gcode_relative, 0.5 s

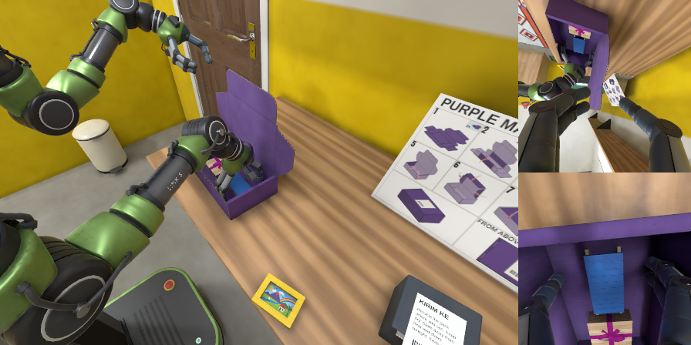R 483 -50 842, 0 0 -100, -100 6 0, 115, tips 0 -67 146, 12 65 147, -12 65 147. L 558 222 1102, 17 -81 -56, 98 21 0, 40, tips 0 29 146, 12 -28 147, -12 -28 147. Base. Camera 247 -448 1371, 42 56 -71, 78 -63 -3

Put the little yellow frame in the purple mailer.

T1 G91 G1 X-0.5 Y0.1 Z20.1 A0.0 B0.0 C0.0 S118.2
T2 G91 G1 X0.0 Y0.0 Z0.0 A0.0 B0.0 C0.0 S40.1
